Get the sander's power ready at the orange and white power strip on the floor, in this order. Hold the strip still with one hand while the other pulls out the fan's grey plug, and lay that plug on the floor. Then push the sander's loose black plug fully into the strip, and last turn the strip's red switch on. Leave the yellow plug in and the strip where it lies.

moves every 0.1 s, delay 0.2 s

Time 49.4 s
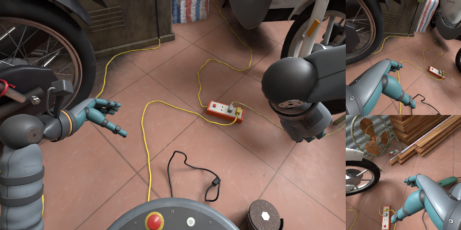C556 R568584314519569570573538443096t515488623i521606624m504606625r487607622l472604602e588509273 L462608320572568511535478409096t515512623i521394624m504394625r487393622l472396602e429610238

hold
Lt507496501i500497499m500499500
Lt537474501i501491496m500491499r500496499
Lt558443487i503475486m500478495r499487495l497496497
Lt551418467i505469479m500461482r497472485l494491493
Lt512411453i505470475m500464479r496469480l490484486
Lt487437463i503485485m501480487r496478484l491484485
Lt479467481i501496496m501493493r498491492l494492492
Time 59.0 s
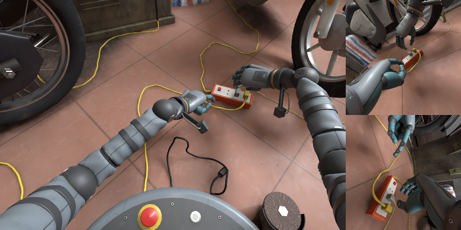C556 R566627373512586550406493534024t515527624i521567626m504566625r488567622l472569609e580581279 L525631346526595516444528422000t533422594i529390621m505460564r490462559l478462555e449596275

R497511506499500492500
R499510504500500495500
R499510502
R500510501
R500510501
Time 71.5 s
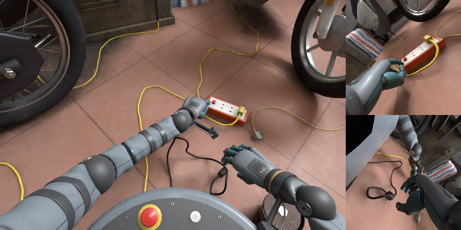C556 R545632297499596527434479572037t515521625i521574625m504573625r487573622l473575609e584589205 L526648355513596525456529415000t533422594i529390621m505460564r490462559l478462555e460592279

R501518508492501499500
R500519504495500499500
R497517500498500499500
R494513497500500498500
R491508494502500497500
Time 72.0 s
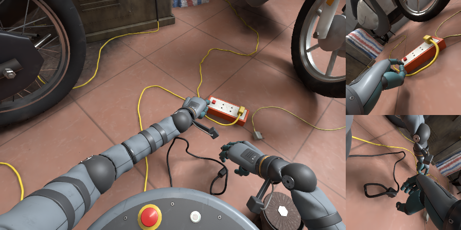C556 R546641302502599511436493577036t515521625i521573625m504572625r487573622l473575610e580597216 L526648355513596525456529415000t533422594i529390622m505460564r490462559l478462555e460592279

R488504490503500495500
R487501489504500495500
R488500490504501495500i500501500
R493500494
hold
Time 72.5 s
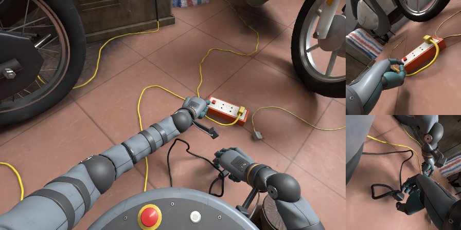C556 R542645298508599515436494577035t515521625i521572625m504572625r487573622l473575610e574598212 L526648355513596525456529415000t533422594i529390622m505460564r490462559l478462555e460592279

hold
Rt500503500i500498500m500497500r500497500l500498500
Rt500505500i500496500m500495500r500494500l500496500
Rt500505500
Rt500505500i500496500m500495500r500494500l500496500
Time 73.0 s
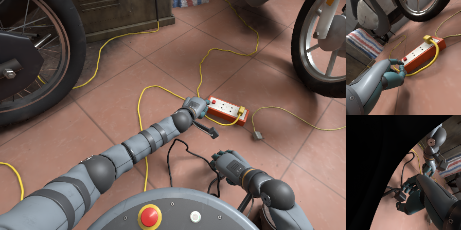C556 R540645297511598517436494577035t515522625i521572625m504572625r487572622l473575610e571599209 L526648355513596525456529415000t533422594i529390622m505460564r490462559l478462555e460592279

Rt500505500i500496500m500495500r500494500l500495500
Rt500505500i500495500m500495500r500494500
Rt500499500i500495500m500495500r500494500l500495500
Rt500498500i500495500m500495500r500494500l500495500
Ri500494500m500495500r500494500l500494500
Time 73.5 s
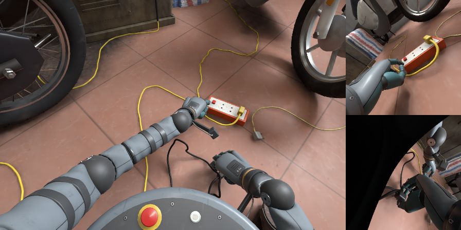C556 R540645297511598516436494577021t515529625i521567626m504563625r487562622l473567610e571599209 L526648355513596525456529415000t533422594i529390622m505460564r490462559l478462555e460592279

Ri500494500m500495500r500494500l500494500
Ri500493500m500495500r500494500l500494500
Ri501493499r500494500l500494500
Ri501492499m500500499r500494499l500494500
Rt500503499i500492499r500495499l500494500 Li500504501
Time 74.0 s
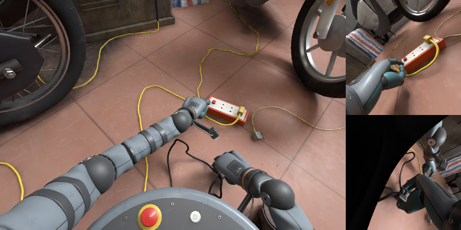C556 R540645297511598516436494577020t515525625i520562626m504557626r487554622l472559610e571599209 L526648355513596525456529415000t533422594i529390622m505460564r490462559l478462555e460592279

Rl500494500
Ri500493499l500495499
Rt501511498i500495498m500499500r500503500l500500499
Rt501519496i499492497m500497499
Rt502526493i499488495m500495498
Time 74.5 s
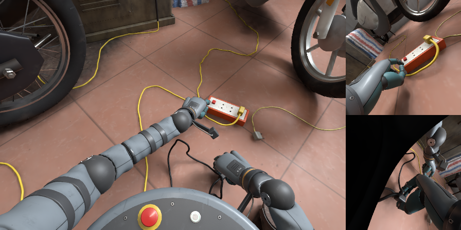C556 R540645297511598516436494577018t515523625i521556626m504557625r487547621l472550610e571599209 L526648355513596525456529415000t533422594i529390621m505460564r490462559l478462555e460592279

Rt502525493i499487495
Rt503525493m501494498r500499500l500499500
Ri498486495
Rt503525492m501493497
Rt503525492i498485494m500492497r500499500l500499500
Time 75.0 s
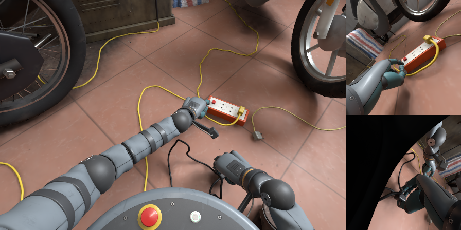C556 R540645297511598516436494577015t514527625i522556626m504557625r487550621l472552609e571599209 L526648355513596525456529415000t533422594i529390621m505460564r490462559l478462555e460592279

hold
hold
hold
R506492506e496504504
R512484513501499500500e497506510
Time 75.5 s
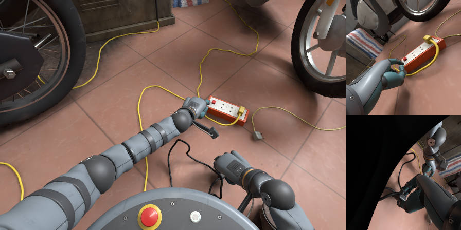C556 R540645297511598516436494577014t514528625i520557626m504557626r487549621l472550609e571599209 L526648355513596525456529415000t533422594i529390621m505460564r490462559l478462555e460592279

R516480519502498501500e508503517
R520479523503496502500
R526479529505493504500 Li500504502
R529479535506491506500
R529479538507490507500
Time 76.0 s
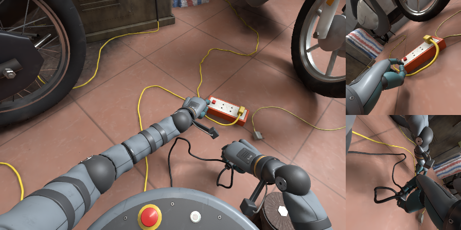C556 R547637304509598519434491575014t515528625i520557627m504557626r487549621l472550609e575600216 L526648355513596525456529415000t533422594i529390621m505460564r490462559l478462555e460592279

R525480538507490507500e527486534
R518483540506491506500e519489538
R510487541504491503500
R500492543500492498500
R491496546497494494500
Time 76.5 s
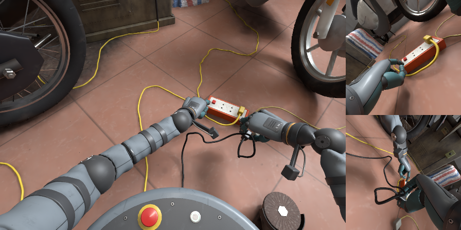C556 R560627326493595530424475560014t515528625i520557627m504557626r487549621l472550609e589594234 L526648355513596525456529415000t533422594i529390622m505460564r490462559l478462555e459592279

R483499548495495493500
R479500548495495492500
R478501545496495492500
R479502540497495493500
R485506527498497496500 Li500504501
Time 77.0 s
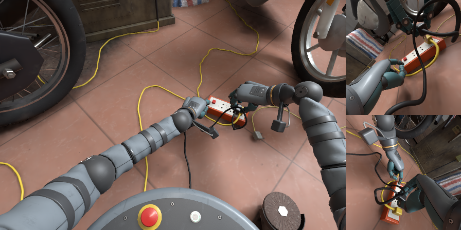C556 R555626350498597523415486551014t515528625i520557627m504557626r487549621l472550609e584589265 L526648355513596525456529415000t533422594i529390622m505460564r490462559l478462555e459592279

R491511514499499498500
R495515506
R497515503
R499510500
hold
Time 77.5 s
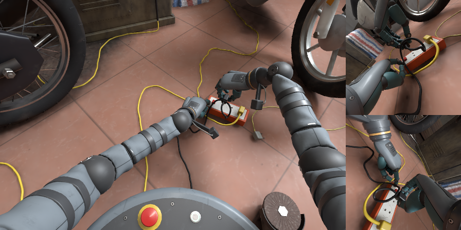C556 R548631363504598519412494546014t515528625i520557627m504557626r487549621l472550609e573584281 L526648355513596525456529415000t533422594i529390621m505460564r490462559l478462555e459592279

hold
R500499500
hold
R501501503498499500500
R503502505496499501500
R503502505495499501500
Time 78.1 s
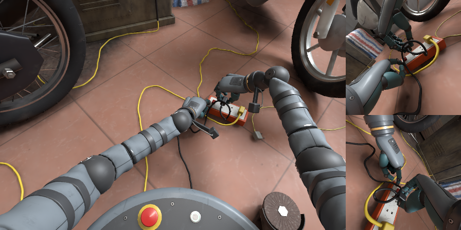C556 R548634363504598519412494546014t515528625i520557627m504557626r487549621l472550609e572584282 L526648355513596525456529415000t533422594i529390621m505460564r490462559l478462555e459592279

R502502504496499501500
R501501502
hold
R500499500
hold
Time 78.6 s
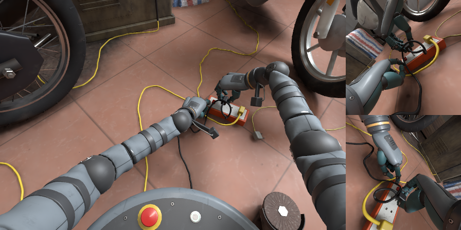C556 R550635365502599513411496545014t515528625i520557627m504557626r487549621l472550609e569579287 L526648355513596525456529415000t533422594i529390621m505460564r490462559l478462555e459592279

hold
R500500500
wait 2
R500499500
R500501500
R500503500
R500504500
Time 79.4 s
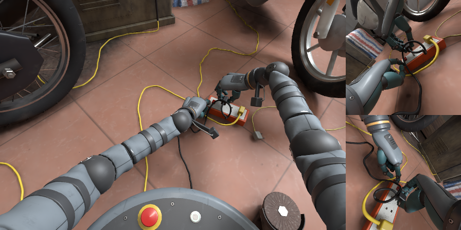C556 R550636365502599513411496545014t515528625i520557627m504557626r487549621l472550609e568579287 L526648355513596525456529415000t533422594i529390621m505460564r490462559l478462555e459592279

R500504500
hold
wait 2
R500500499
R500499499
R499499498 Li499504502
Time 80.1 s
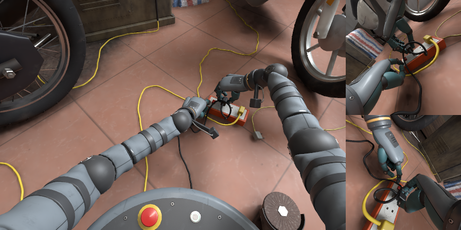C556 R550637366502599513411496545014t514528625i520557627m504557626r487549621l472550609e568578288 L526648355513596525456529415000t533422594i529390621m505460564r490462559l478462555e459592279

R498499497
R498499499
R499500502
R500500503
R502499502 Li500504501
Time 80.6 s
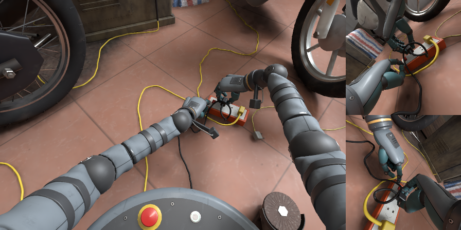C556 R549637365502599513411496545014t514528625i520557627m504557626r487549621l472550609e568579287 L526648355513596525455529415000t533422594i528390622m505460564r490462559l478462555e459592279

R502499499500500500500
R501499497
hold
R499500500 Li500504502
R499501500
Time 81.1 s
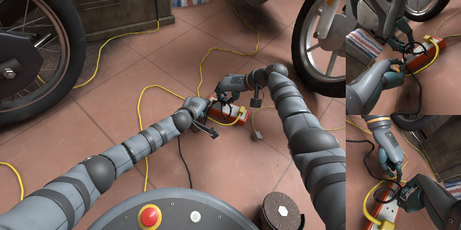C556 R550637365502599513411496545014t514528625i520557627m503558626r487549621l472550609e568579287 L526648355513596525455529415000t533422594i529390621m505460564r490462559l478462555e459592279

R500502500
hold
R499502499 Li501503501
hold
hold
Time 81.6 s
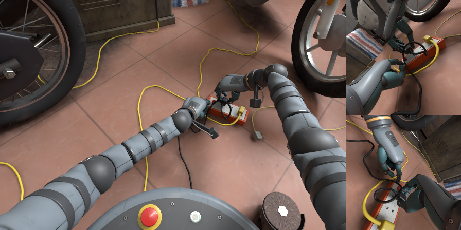C556 R550637366502599513411496545014t514528625i520557627m503558626r487549621l472550609e568578288 L526648355513596525455529415000t533422594i529390622m505460564r490462559l478462555e459592279

R500498499
R500495499
R500493499
R500493499 Li500503501
R499495500
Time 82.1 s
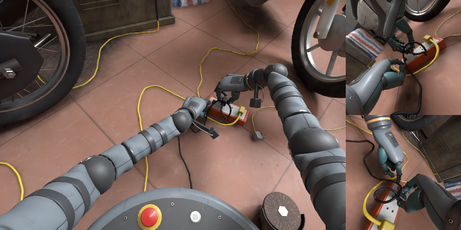C556 R550637365502599513411496545014t514528625i520557627m503558626r487549621l472550609e568578288 L526648355513596525456529415000t533422594i529390622m505460564r490462559l478462555e459592279

R499497500
hold
Li500504501
hold
R500500501499500499500
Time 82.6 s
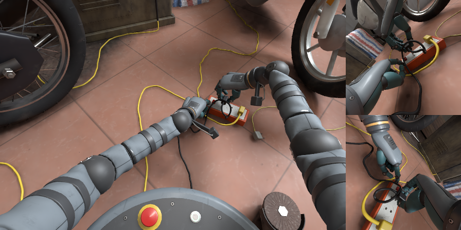C556 R550635365502599513411496545014t514528625i520557627m503558626r487549621l472550609e569578287 L526648355513596525456529415000t533422594i529390621m505460564r490462559l478462555e459592279

R499501502
R499500501500500499500 Li499504501
hold
R500500499
R500502499 Li500505502
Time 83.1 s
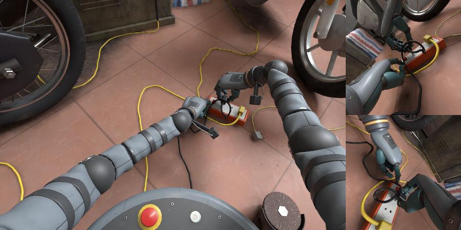C556 R549635366503599512411497545014t514528625i520557627m503558626r487549621l472550609e568577288 L526648355513596525456529415000t533422594i529390621m505460564r490462559l478462555e459592279

R500503500
R500504500 Li500506502
R500505499
R500506498
R500507498 Li499506502
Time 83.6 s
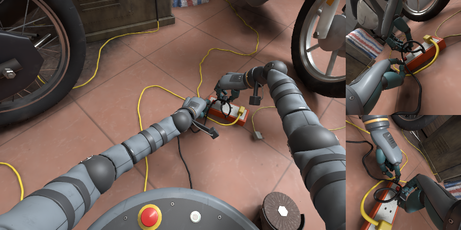C556 R550636366503599512411497545014t514528625i520557626m503558626r487549621l472550609e567577289 L526648355513596525456529415000t533422594i529390621m505460564r490462559l478462555e460592279

Li499506503
hold
hold
R500503497 Li500505502
R500500497
R500498498
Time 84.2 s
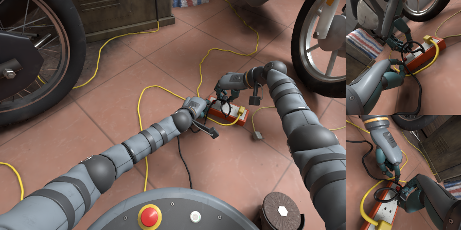C556 R550636367503599512411497545014t514528625i520557626m503558626r487549621l472550609e567577289 L526648355513596525456529415000t533422594i528391622m505460564r490462559l478462555e460592279

R500497498501501499500
R499496497503502498500 Li500504501
R499497497504502498500
R499498498503501499500
Rt504525492i500484494m501491496r500499500
